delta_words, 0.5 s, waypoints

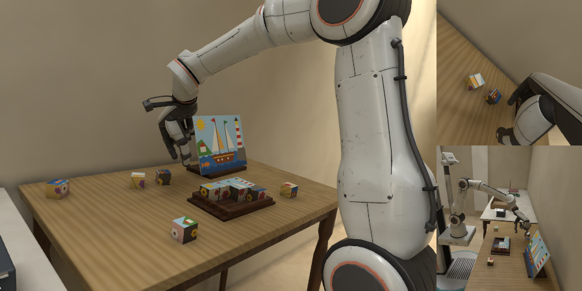R -90 244 885, 28 95 16, -53 1 85, 39, tips 21 25 176, 21 108 178, 9 62 105, -14 57 94, -30 55 84. Base. Camera 349, 2 21 98, 99 -11 0

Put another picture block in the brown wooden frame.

R left 52 down 4 away 45 tipnear 8 cw 7 tipleft 17 open 1t500500500i500500500m500500500r500500500l500500500
